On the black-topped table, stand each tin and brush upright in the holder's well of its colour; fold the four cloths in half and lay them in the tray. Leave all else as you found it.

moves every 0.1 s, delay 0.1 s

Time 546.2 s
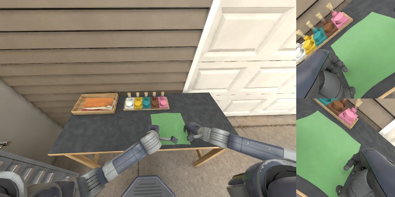C545 R565656317492600497485502599024t515520624i515574625m506543574r490540566l479539560e630569250 L516655313509600498494499400023t515480624i515426625m507457574r490460566l478461560e445634254

R500514496 L499515497
R500511497 L499511498
R500507498 L500508498
R499504498
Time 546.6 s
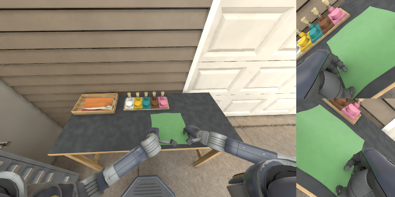C545 R566662316492600497485502599024t515520624i515574625m506543574r490540566l479539560e629575248 L516662313509600498494499400023t515480624i515426625m507457574r490460566l478461560e445634250

L499501499
hold
hold
hold
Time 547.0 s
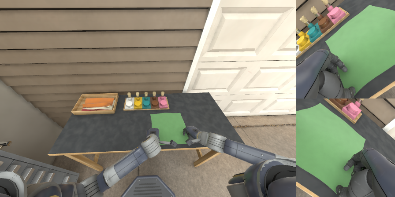C545 R566663315492600497485502599024t515520624i515574625m506543574r490540566l479539560e629576247 L516663313509600498494499400023t515480624i515426625m507457574r490460566l478461560e445635249

R499501499 L500502499
R499504499 L500504499
R499506499 L500504499
R499505499 L499503499
R499507498 L499504499
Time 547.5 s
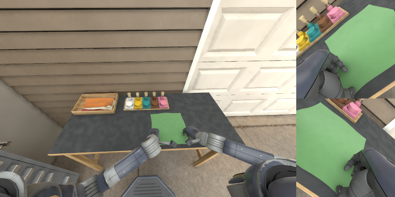C545 R565664316492600498485501599024t515520624i515573625m506543574r490540566l479539560e629578247 L517664313509600499494499400023t515480624i515426625m507457574r490460566l478461560e445635248

L500505499500501500500
R500506498 L500506499
Rt501500500i500501501
hold
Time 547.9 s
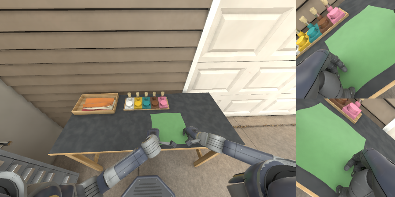C545 R566665316492600498485501599024t514520624i515574625m506543574r490540566l479539560e629578247 L517664313509600499493500400023t515480624i515426625m507457574r490460566l478461560e445635248

hold
R499506499
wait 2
Lt500501501
hold
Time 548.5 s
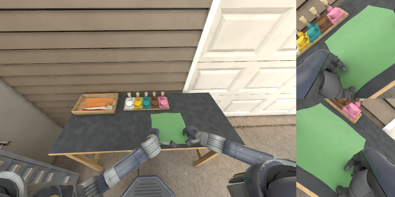C545 R566664316492600498485500599024t514520624i515573625m506543574r490540566l479539560e629578247 L517664313509600499493500400023t515480624i515426625m507457574r490460566l478461560e445635248

Rt501500500
Rt502500500i501502500
hold
Ri500502501
Ri500502501
Rt501504501i500498501 Lt500496500i500504500
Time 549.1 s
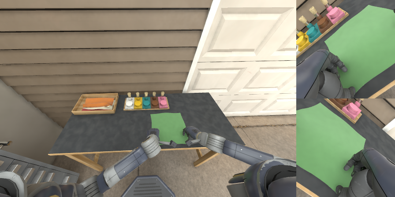C545 R566664316492600498485501599024t515520624i515573625m506543574r490540566l479539560e629578247 L517664313509600499493499400023t515480625i515426625m507457574r490460566l478461560e445635249

Rt500505500i500496500 Lt500495500i500505500
Ri500495500 L500507499
Rt500507500i500494500 Lt500497500i500506500
Rt500502500 Lt500498500i500507500
Rt501509498i501491498r500500499l500500499 Lt501497499i501504499
R500507498t502519496i503482496m500500497r500500497l500500497 Lt501487497i502512497m500500499r500500499l501500499
R500507498t503526493i504476493 L499507499t502478495i503520495m500500497r500500497l501500497
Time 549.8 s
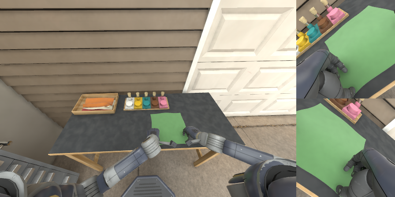C545 R565664316492600498485501599021t514522625i515572625m506543574r490540566l479539559e629578247 L517664313509600499493500400023t515480625i514428626m507457574r490460566l478461560e445635249

R500507498499501500500m501500497r500500497l501500497 Lt502474493i503523493
Ri502481494m501500497r500500497l501501498 Li502514496m500500497r500500497l501500497
R500505497t500506498i501488496m500500497l501501498 Lt502478494m500500497r500500497l501499497
R500500500500500500500m500500497r500500497l500500498 L500500500500500500500t500512504i498487506m499500504r500500503l500500503
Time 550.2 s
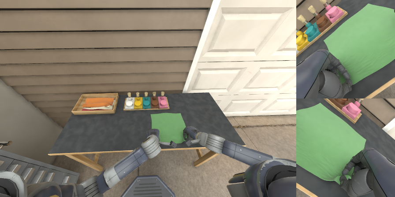C545 R565665316491600499486500599000t516541620i517558622m507543569r490540562l479540556e628579246 L517665313509600498493499400000t516462620i518450620m507457570r490460563l479461556e445635248

R500500500t501507498i502487496m500500497l500500498 Li498491505
Rt501508498i502487496m500500497r500501497l500500498
Rt500510497m500500497l500501498 Li499498502
Rt501511497i503486495m500501498r500501498l500501498 Li500500501
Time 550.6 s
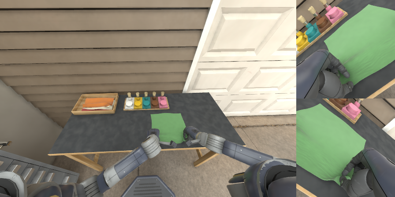C545 R565665316491600499486500599000t516541621i516556623m507543565r490540559l479540553e628579246 L517664313509600498493499400003t515468623i516444624m506457574r490460566l479461560e445635248

Rr500501498 Lt500503501i500498501
Rt501512496i503485494m500501499l500501499 L498503499501500500500t499509501i498481501
Ri501484494m500501499r500501499 L498503498502499500500t499514501i498475500
Rr500502499 L499503498502499501500t499516501i498474500
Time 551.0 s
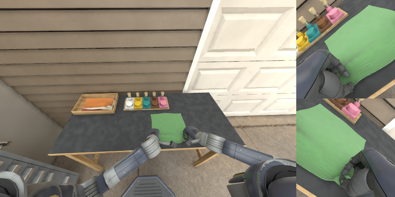C545 R565665316491600499486500599000t517541621i518557624m507544563r490541557l478542551e628579246 L517664313509600499493500400008t516470624i516438625m506457575r490460566l479461560e445635248

Rt500513495 Lt499516501i499481499
Ri503484493 L499503499500500500500i499488499
L499503498t499511500i500502500
Li501509501
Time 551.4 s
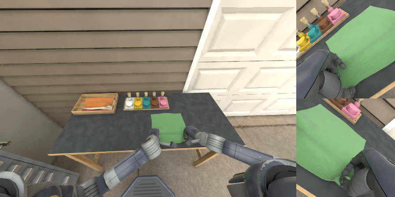C545 R565665316491600499486500599000t516540622i516556624m507545563r490543556l478542551e628579246 L517664313509600501494502400029t515479624i514415624m506457575r490460566l479461560e445635247

Li501510501
Lt499508501
Li500505500
Lt499505501
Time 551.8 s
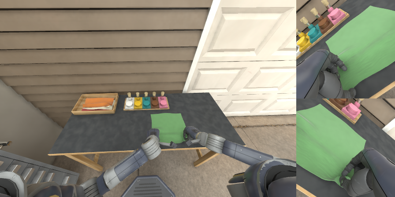C545 R565665316491600499486500599000t516541622i516556624m507545563r490543556l478542551e628579246 L517664313509600501494502400028t515483624i515424625m506457575r490460566l479461560e445635247

Li499504500
Lt500507501i500502501
L499501498t500501500i500501500
L499498499499500500500t501492499i501508499m500500498r500500499l500500499
L499497501498500500500t501482497i501515496m501500497r500500497l500500497
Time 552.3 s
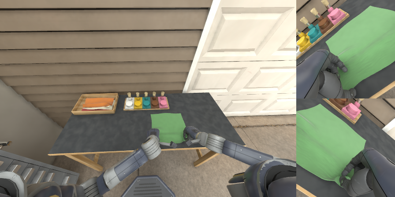C545 R565665316491600499486500599000t516541622i516556624m507545563r490543556l478542551e628579246 L517664313509600501494501400028t515484625i515426626m506457574r490460566l479461560e445635247

L499496505498500500500t501479496i502519495m501500497l501500497
L499498506498500500500t499503501i499494501m500499502r500500501l500500501
L499501505m500500502l500500502
L499502503
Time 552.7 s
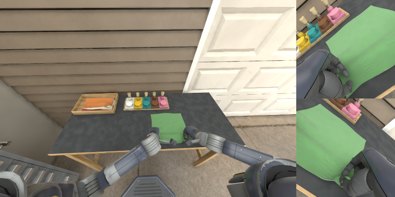C545 R565665316491600499486500599000t516541622i516556624m507545563r490543556l478542551e628579246 L517663315509600498494498400003t516467622i516441622m507457572r490460564l479461558e445634251

Lm500500501
hold
Li500499500
hold
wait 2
